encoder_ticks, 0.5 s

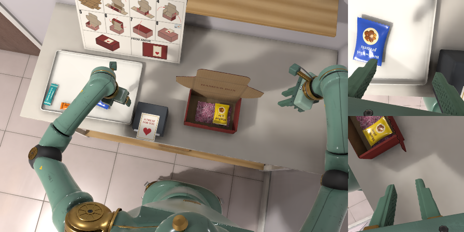R joints 62 31 -34 80 121 -138 8, 549 -234 1013, -1 30 -95, 97 -24 -8, 29. L joints 38 50 -33 101 101 -124 64, 455 349 900, 1 -1 -100, -15 -99 1, 84. Torso joints 358. Base. Camera 217 68 1923, 21 5 -98, 21 -98 -1
2753,2406,1657,2961,3421,483,2141,29,2476,2614,1676,3193,3199,633,2781,84,358,0,0,2048

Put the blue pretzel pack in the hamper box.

2752,2405,1658,2960,3419,483,2139,29,2394,2658,1762,3117,3141,722,2573,84,358,0,0,2048
